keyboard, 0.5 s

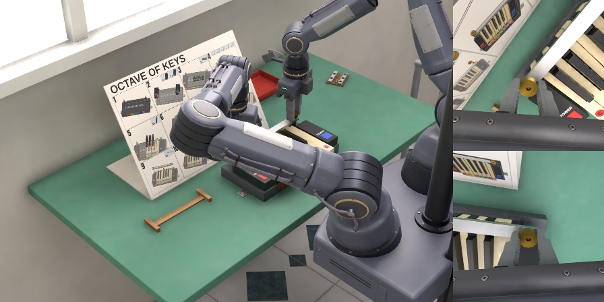R 162 1052 1609, 0 100 0, 54 0 84, 24. L 1 1052 1453, 0 100 0, 98 0 -22, 24. Base. Camera 1132, -1 59 81, 100 2 0

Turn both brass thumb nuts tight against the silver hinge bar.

R> s1 e60 x24 L> e60 x24
